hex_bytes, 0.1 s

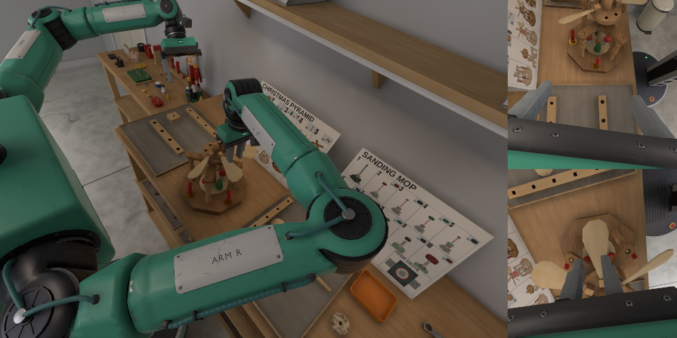R 15 509 495, -2 100 0, -79 -2 -61, 24. L -176 444 801, 32 79 -53, -85 -1 -53, 110. Base. Camera 773, 11 74 66, 99 -14 0

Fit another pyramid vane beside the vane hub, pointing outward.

92A7DE83F8348107F6C82800800800800800800000800800800
